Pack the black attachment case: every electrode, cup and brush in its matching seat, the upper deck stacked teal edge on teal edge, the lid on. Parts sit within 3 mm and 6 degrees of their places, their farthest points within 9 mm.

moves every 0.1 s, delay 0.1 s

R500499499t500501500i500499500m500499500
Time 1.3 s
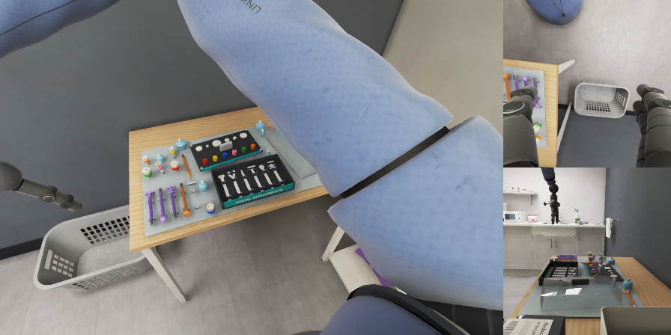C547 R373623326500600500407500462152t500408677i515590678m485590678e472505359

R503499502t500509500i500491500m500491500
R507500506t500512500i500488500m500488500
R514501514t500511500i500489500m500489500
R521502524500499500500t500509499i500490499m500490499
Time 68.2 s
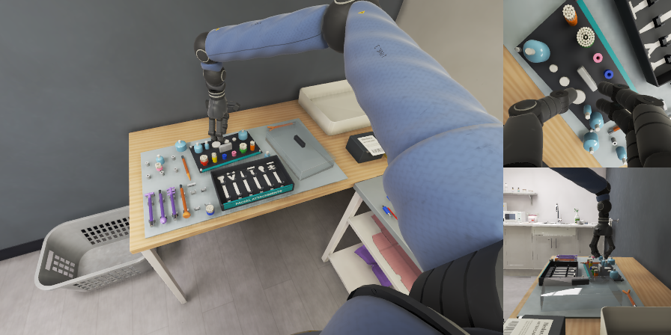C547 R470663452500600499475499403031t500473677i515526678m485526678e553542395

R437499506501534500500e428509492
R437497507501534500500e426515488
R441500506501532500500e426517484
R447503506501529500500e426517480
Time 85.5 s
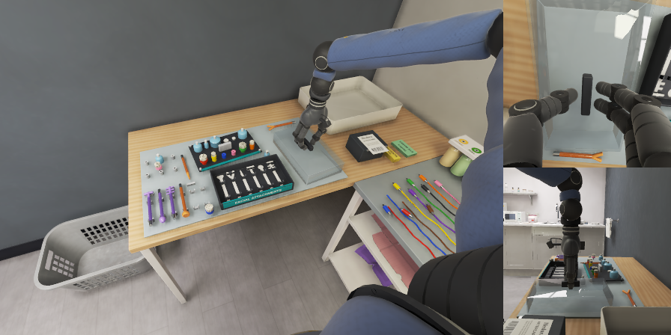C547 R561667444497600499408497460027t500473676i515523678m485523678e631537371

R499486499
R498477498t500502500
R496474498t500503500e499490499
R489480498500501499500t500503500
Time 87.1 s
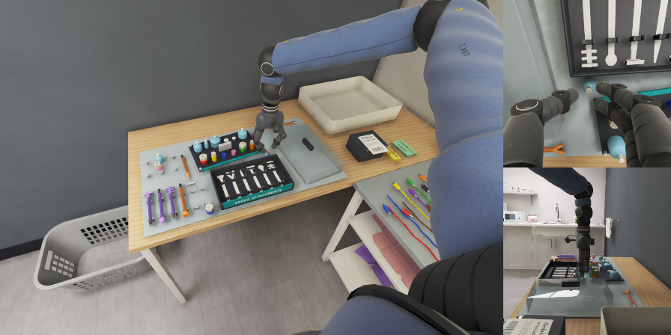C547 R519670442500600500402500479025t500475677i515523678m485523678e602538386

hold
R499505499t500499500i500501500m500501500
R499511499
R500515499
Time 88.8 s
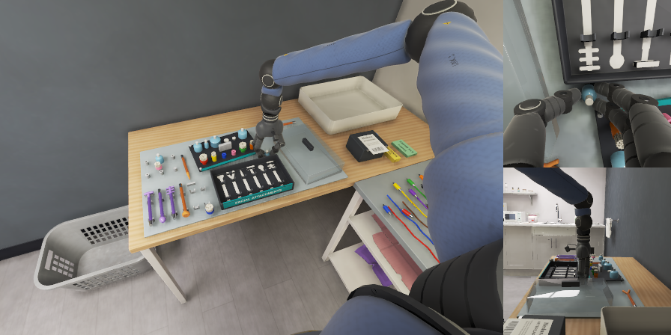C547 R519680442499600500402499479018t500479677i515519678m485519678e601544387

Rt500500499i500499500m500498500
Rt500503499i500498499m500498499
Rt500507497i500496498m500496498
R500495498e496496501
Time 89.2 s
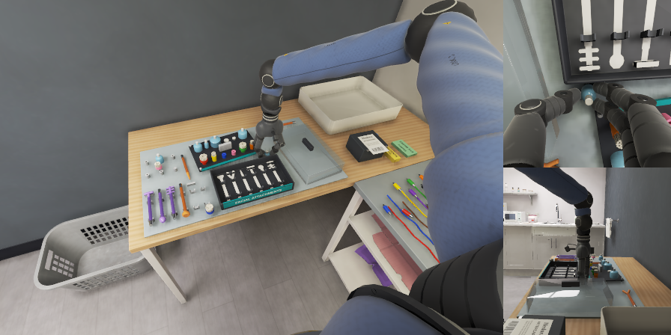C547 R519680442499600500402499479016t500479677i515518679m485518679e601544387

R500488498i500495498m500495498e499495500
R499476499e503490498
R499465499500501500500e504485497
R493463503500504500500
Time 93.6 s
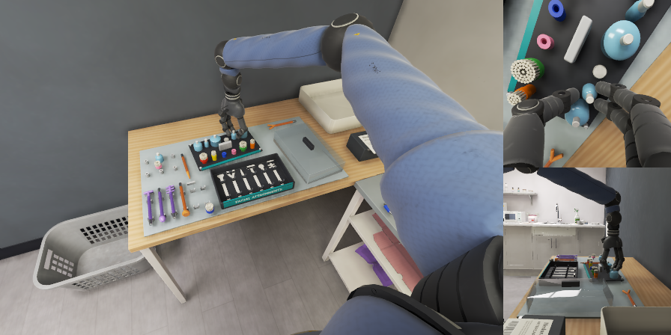C547 R482674469498600500424498565024t500476677i515522678m485523678e558552396

R494470496
R486479493e488491500
R473491487e476498500
R459496482499501500500e468502500
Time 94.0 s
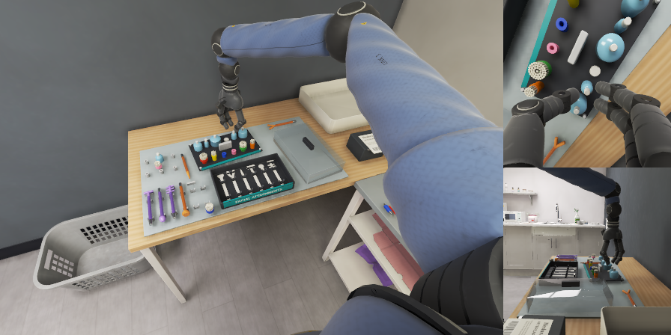C547 R479664468498600501424498565024t500476677i515522678m485523678e558546396

R447498477
R442498475500501499500
R441498473e451497496
R439498472500501500500e449495494
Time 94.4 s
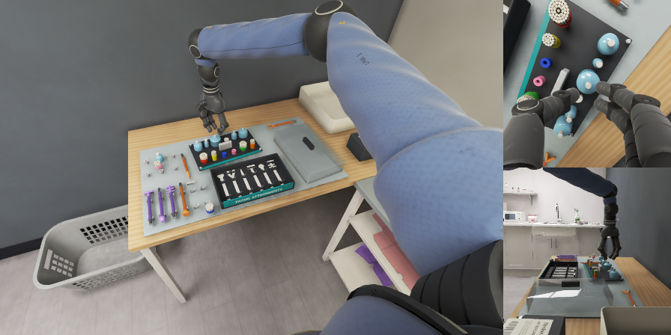C547 R460663460499600500425499566024t500476677i515522678m485523678e544547395

R440497473e449499492
R440499473500501500500e447506490
R440499474500502500500e447508488
R439498474
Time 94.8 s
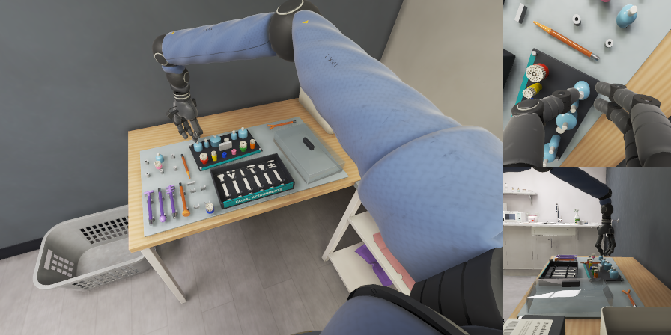C547 R435663449499600499425500567024t500476677i515522678m485523678e524545392

R442501474
R447504476501501500500
R459509480
R473512486
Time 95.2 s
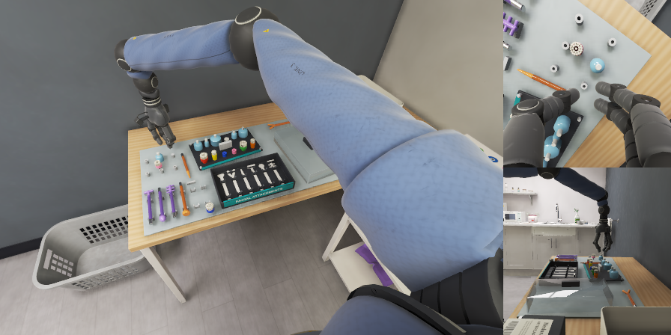C547 R411663439499600500427500568024t500476677i515522678m485523678e504548386

R486509493500500500500
R494504497
hold
hold
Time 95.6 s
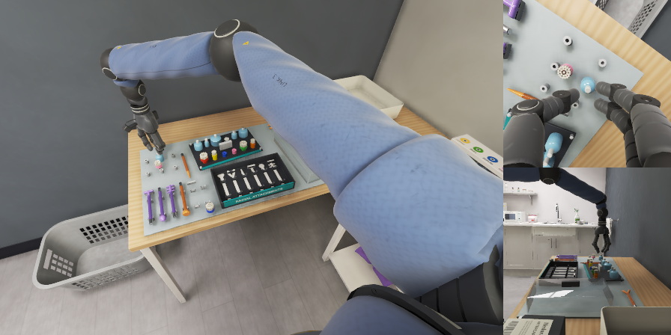C547 R404667436500600499427500568024t500476677i515522678m485523678e496552383

hold
R501505498t500495500i500505500m500505500
R501512498
R501516498
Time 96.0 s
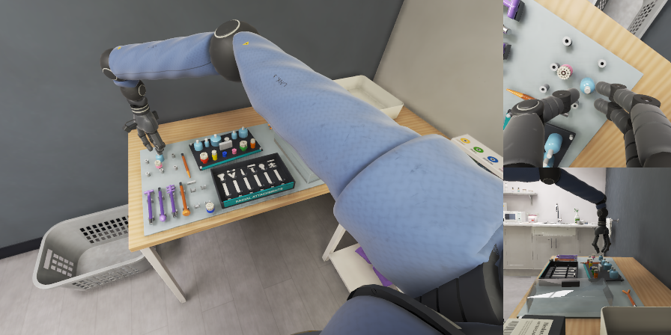C547 R403668436499600500427500568025t500476677i515523678m485523678e496552383

R500516499
R500514499e492510494
R500512498
R499507498
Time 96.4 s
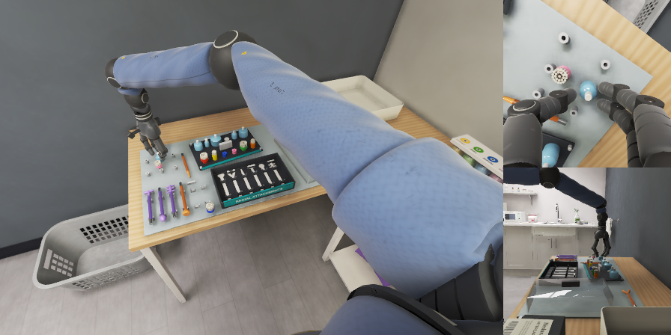C547 R404676435500600499427500568033t500471677i515527678m485527678e495557382

R500506498
hold
hold
hold
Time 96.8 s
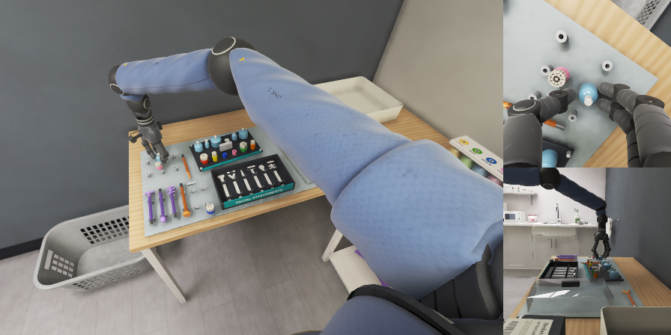C547 R404680436499600499427500568034t500471677i515527678m485527678e494560382

Rt500505500i500495500m500495500
Rt500506500m500494500
Ri500494500
Rt500506500i500494500m500494500
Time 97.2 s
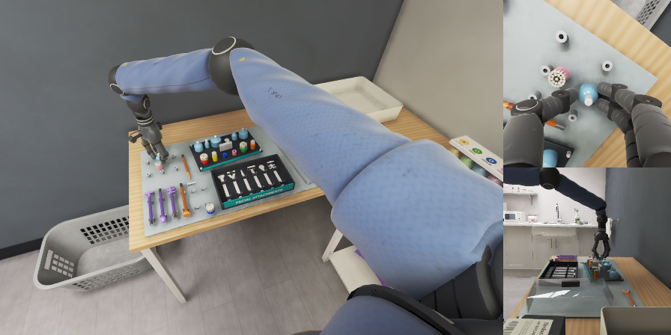C547 R404680436499600500427500568025t500476677i515523678m485523678e494559382

Rt500501500i500494500m500494500
Rt500503499i500498499m500498499
Rt500506497i500497498m500497498
Rt500508497i500497498m500497498
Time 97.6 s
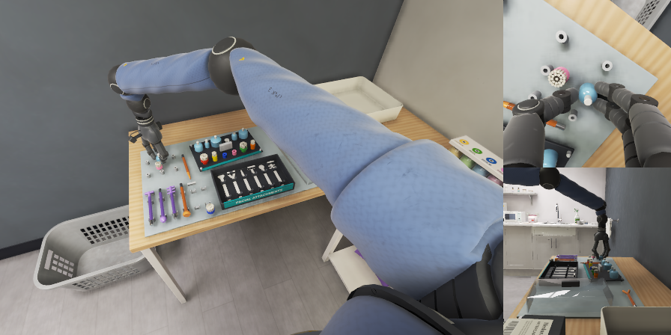C547 R404680436499600500427500568022t500476677i515521679m485521679e494559382

R500498498i500496498m500496498
R500493498i500495498m500495498
R500485499
R503473500i500495499
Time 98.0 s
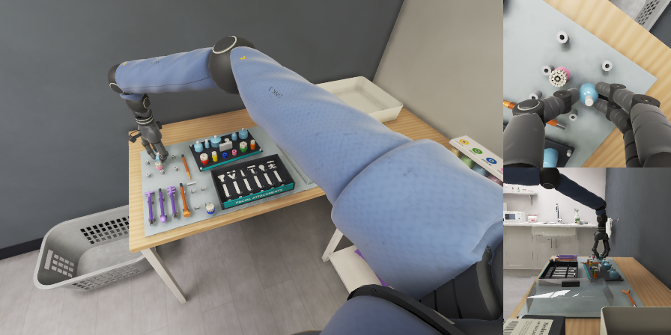C547 R404678435499600500427500568021t500478676i515521678m485521678e494559382

R507464501
R517463506e515477508
R529470511e522472509
R542482516500501500500e531478511
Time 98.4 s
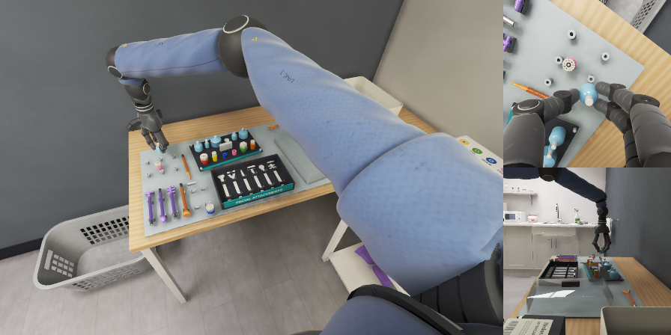C547 R409665438499600500427499568021t500478676i515521678m485521678e500550385

R550491520
R555498522
R556498523499501500500
R555499522e537498509
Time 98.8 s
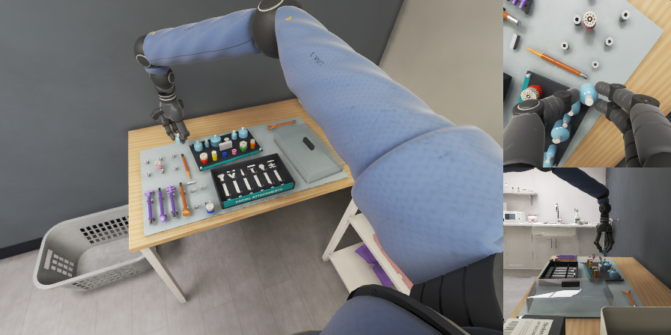C547 R429661446499600500428499569021t500478676i515521678m485521678e518542391

R555498522500501499500
R555498522500501499500
R555499522
R553498521500501500500e534502504
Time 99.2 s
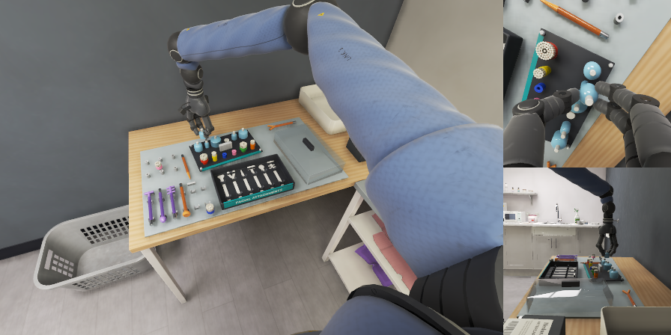C547 R450662455499600500429500570021t500478676i515521678m485521678e535541394

R548499519e528499502
R537504515
R526511509
R513513505
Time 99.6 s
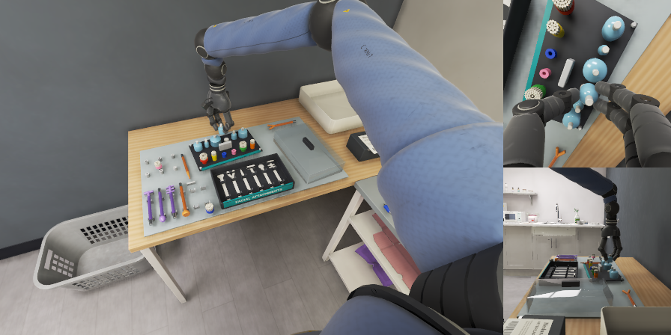C547 R470663464499600500429500571021t500478676i515521678m485521678e549540395

R505512501
R500506499
hold
hold
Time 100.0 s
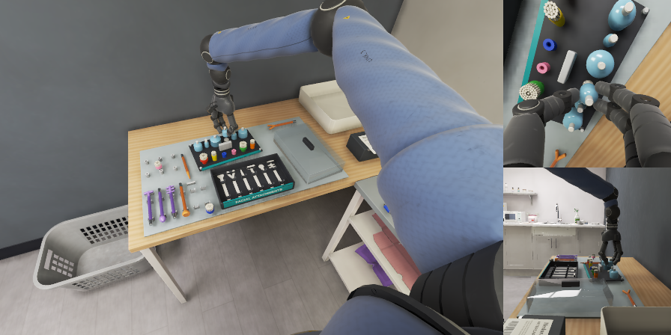C547 R473668465499600500429500571021t500478676i515521678m485521678e550543395

hold
R501502499500501502500
R501506499501501503500
R502509498
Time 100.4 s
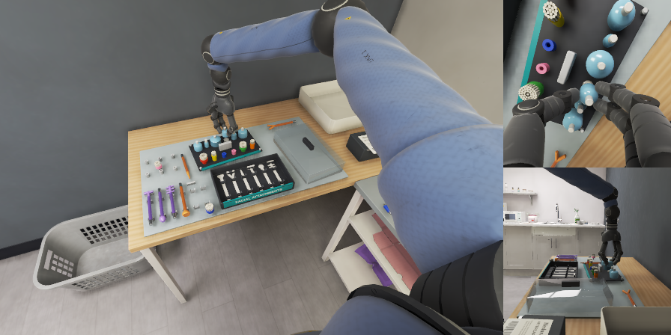C547 R473668465498600500430499571021t500478676i515521678m485521678e551544395

R500509498500500501500
R498509498
R498509499
R499507499
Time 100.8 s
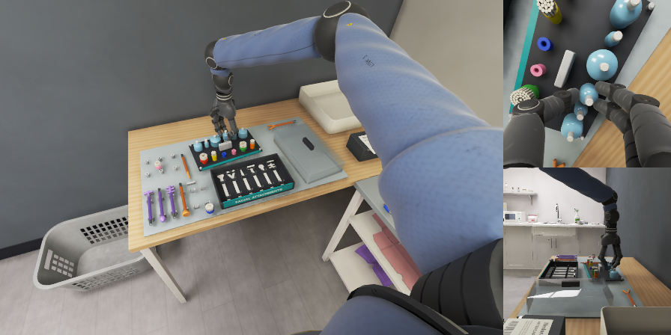C547 R473672465496600500430498571021t500478676i515521678m485521678e553547396

R500505498
R500503498
R500502498
hold
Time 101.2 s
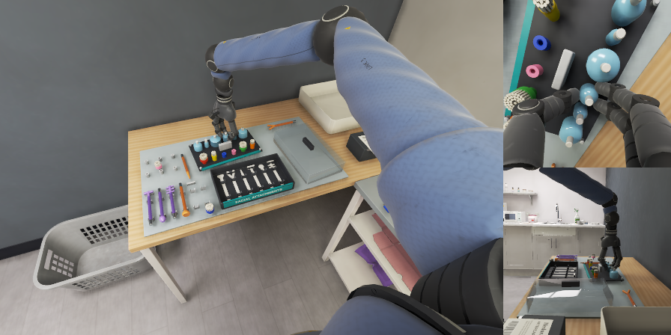C547 R473675465496600500430497571021t500478676i515521678m485521678e553549396

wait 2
Rt500503499i500497499m500498499
Rt500499500i500499500m500499500
Rt500498500i500502500m500501500
Rt500497500i500503500m500503500
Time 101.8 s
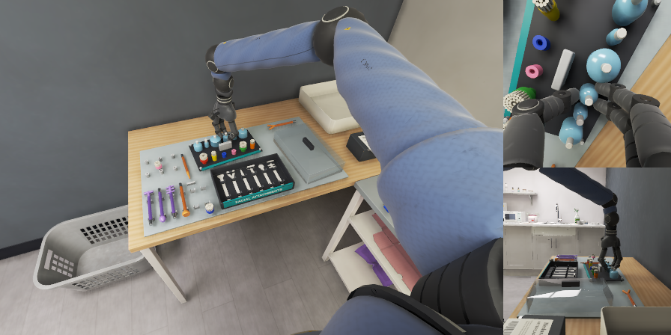C547 R473676465496600500430497571023t500476677i515521678m485522678e553549396

Rt500497500i500504500m500504500
Rt500498500
Ri500503500
hold
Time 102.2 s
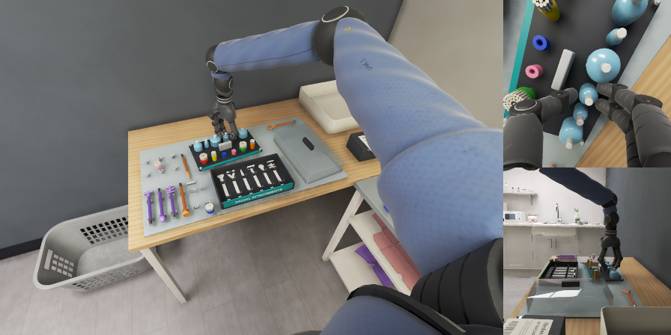C547 R473676465496600500430497571029t500473677i515525678m485525678e553549396

R499495499
R499488499
R500478499e499489500
R500469498e500482499
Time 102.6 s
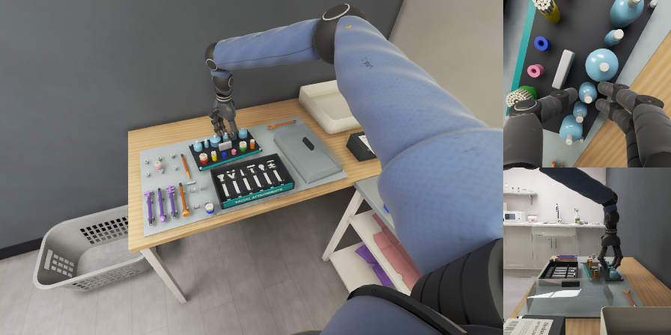C547 R473673465496600500430497571030t500473677i515526678m485526678e553548396

R499469498500497500500
R497479496500492500500
R494488495500484500500
R490496492500473499500
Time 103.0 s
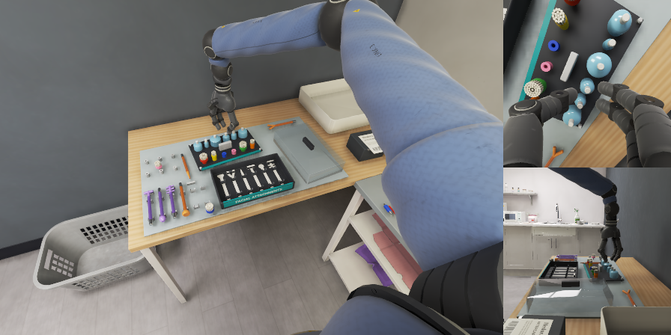C547 R472663464496600500424497565030t500473677i515526678m485526678e554540395

R486498489500464499500
R484497487500458500500e480487498
R485498486500456500500
R484498486501455499500e481497499
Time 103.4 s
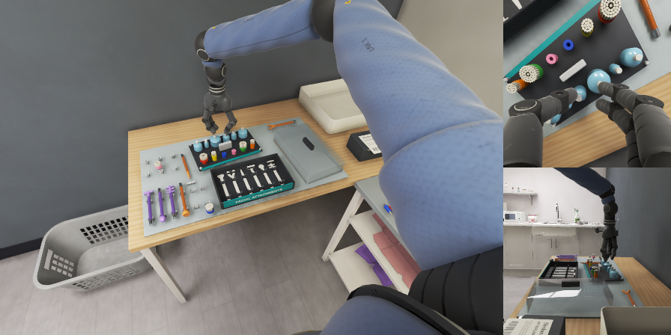C547 R468663461497600499403497526030t500473677i515526678m485526678e549535394

R484499487501455499500e482501499
R484499487500455500500e483506500
R484498487500455500500e483502499
R484499486500455500500e484500498
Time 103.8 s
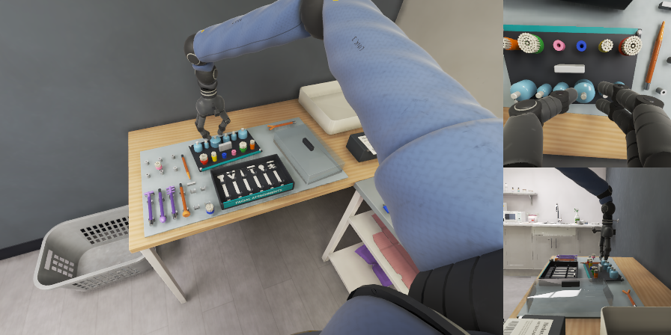C547 R461664455498600498411498454030t500473677i515526678m485526678e543534394

R484498486501454500500e484499498
R484498486501454500500e486503499
R484498487501455500500e486503499
R484499486500455500500e484500498
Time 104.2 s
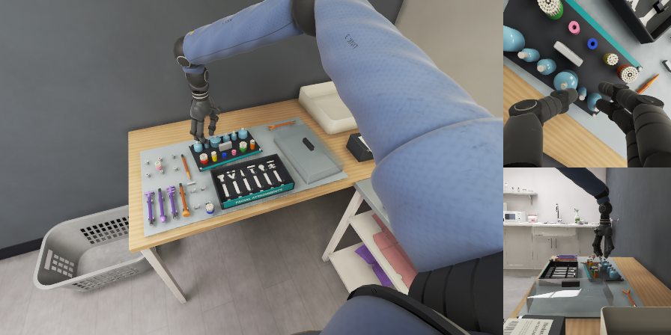C547 R454663450500600498458498409030t500473677i515526678m485526678e539532393

R484499486500455500500e486502498
R484498486501455500500e486500498
R485499486501455500500e487504499
R484497487500455500500e487501498
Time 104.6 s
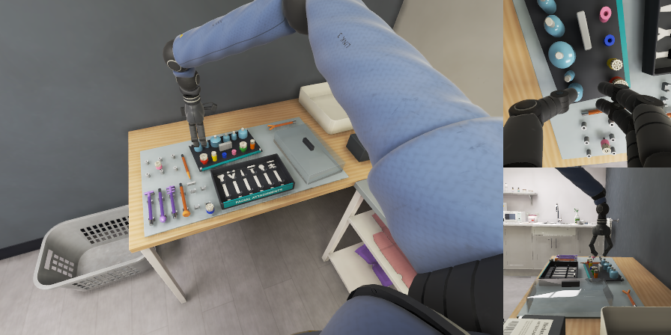C547 R448663445501600499522499403030t500473677i515526678m485526678e534531392

R484499486500455500500e487503498
R484498487500454500500e488503498
R484498487500454500500e487499497
R484498487500455501500e488501498
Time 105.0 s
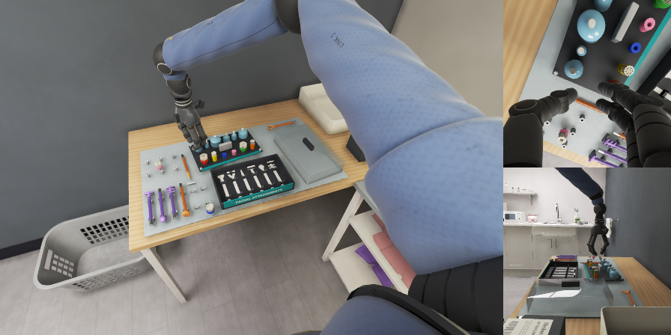C547 R441663440501600500577499437030t500473677i515526678m485526678e530530392

R484501486500455501500e484500497
R485507486500455500500e485508498
R485514487500457500500e483512498
R486525488500460500500e485523500
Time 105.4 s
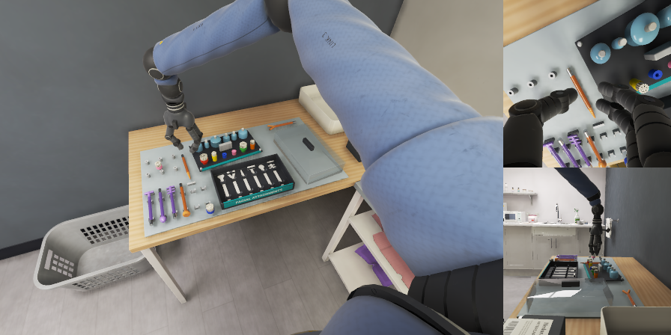C547 R435665435500600500600500497030t500473677i515526678m485526678e525529391

R488526490500467500500e488526501
R492521493500478500500e489520500
R496511496500488501500
hold
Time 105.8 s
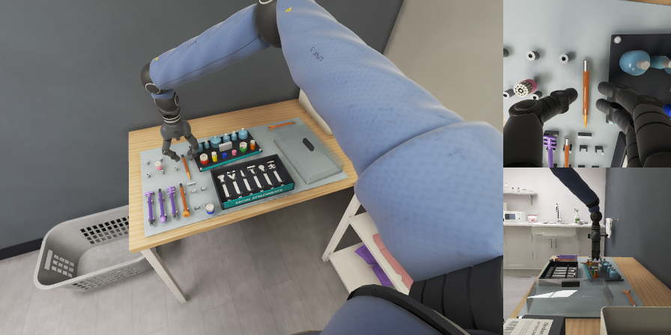C547 R431676431500600500593500537030t500473677i515526678m485526678e520536390

hold
hold
hold
R499504499t500505500i500495500m500495500
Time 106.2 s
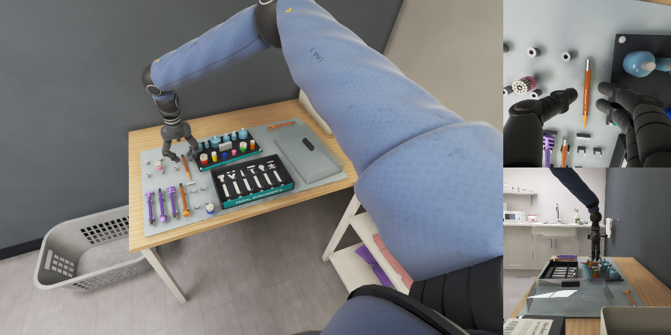C547 R431676431500600499592501539030t500473677i515526678m485526678e520537391

R499509500500500499500
R500511499i500495500m500495500
R499509499i500499500m500499500
R500507499t500505498i500497499m500497499
